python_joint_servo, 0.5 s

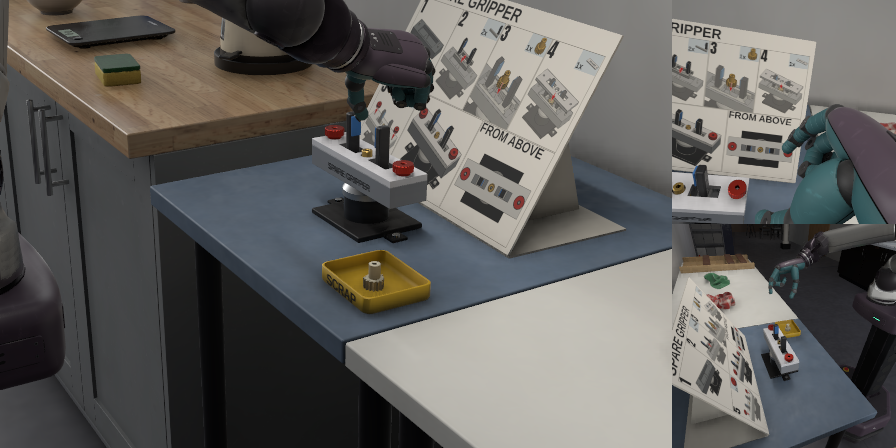R joints -56 47 -90 117 -67 -61 122, 575 13 208, 33 43 -84, 93 -28 23, 40, tips 15 9 125, 15 84 126, 7 44 74, -10 40 66, -21 39 59. Torso joints 661. Base. Camera -121 -1021 577, 47 79 -39, 86 -51 1
arm.servo_j([-0.980, 0.816, -1.571, 2.039, -1.175, -1.058, 2.135])
arm.gripper.move(0.040)
arm.move_thumb(0.015, 0.009, 0.125)
arm.move_index(0.015, 0.084, 0.126)
arm.move_middle(0.007, 0.044, 0.074)
arm.move_ring(-0.010, 0.040, 0.066)
arm.move_little(-0.021, 0.039, 0.059)
torso.move(0.661)
base.move(0.000, 0.000, 0.000)

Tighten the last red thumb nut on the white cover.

arm.servo_j([-0.984, 0.816, -1.574, 2.048, -1.172, -1.052, 2.133])
arm.move_little(-0.021, 0.040, 0.060)
